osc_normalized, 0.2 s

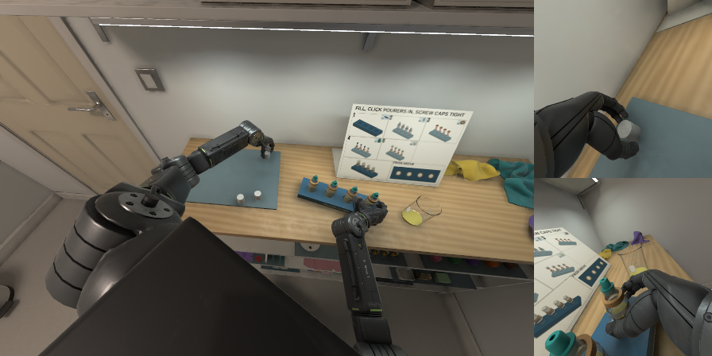R 599 -67 906, 84 28 -46, 32 -95 0, 47, tips 13 10 105, 20 70 105, 5 69 105, -8 34 56, -18 33 50. L 601 399 885, -1 0 -100, -100 -5 1, 40, tips 12 -13 104, 20 -66 105, 5 -65 105, -8 -34 55, -18 -33 50. Base. Head 36 52. Camera 114 46 1474, 50 36 -79, 59 -81 0

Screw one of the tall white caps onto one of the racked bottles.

[-0.006, -0.009, 0.003, 0.006, -0.010, 0.000, -0.18, 0.000, 0.000, 0.000, 0.000, 0.000, 0.000, 0.000, 0.000, 0.000, 0.000, 0.000, 0.000, 0.000, 0.000, 0.000, 0.000, 0.000, 0.000, 0.000, 0.000, 0.000, 0.00, 0.000, 0.000, 0.000, 0.000, 0.000, 0.000, 0.000, 0.000, 0.000, 0.000, 0.000, 0.000, 0.000, 0.000, 0.000, 0.000, 0.000, 0.000, 0.000, 0.000]
